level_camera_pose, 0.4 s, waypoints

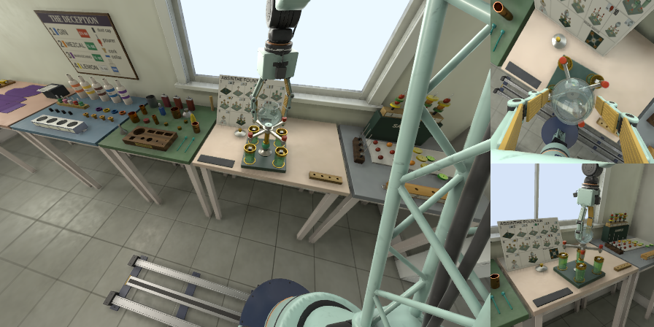R 109 397 645, 0 100 0, 98 0 21, 122. Base. Camera 659, 0 75 66, 100 0 0
R527599411500600500598500521122 B500500500

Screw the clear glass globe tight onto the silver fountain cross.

R527599411500600500598500520104
